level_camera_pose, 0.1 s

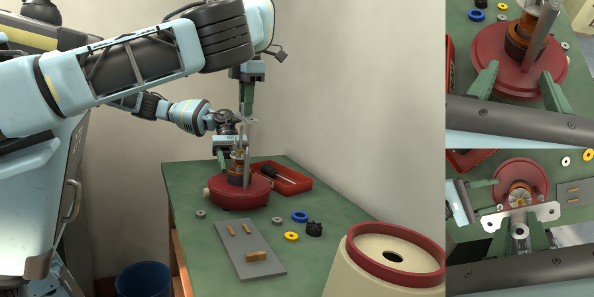R 63 145 806, 1 100 0, 30 -1 -95, 24. L 47 333 872, 16 45 -88, -98 0 -18, 59. Base. Camera 399, 1 30 95, 100 -3 0
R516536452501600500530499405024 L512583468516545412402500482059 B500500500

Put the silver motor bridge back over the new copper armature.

R514539451500600500530500405001 L511585468516547413402501482059
